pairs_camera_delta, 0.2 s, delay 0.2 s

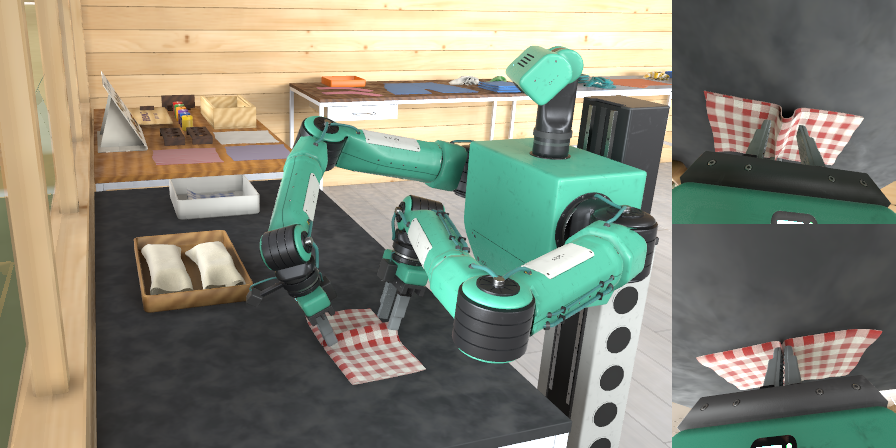R -12 213 1284, 36 82 43, -34 -32 89, 3. L 102 181 1316, -27 93 24, 33 33 -88, 39. Base. Camera 649, 2 -94 -33

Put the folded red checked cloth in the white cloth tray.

R: position x=+0 y=+0 z=+0 rotation rx=+0.0 ry=+0.0 rz=+0.1 grip=-1 | L: position x=-1 y=+7 z=+2 | base forward=+0 left=+0 turn_left=+0.0
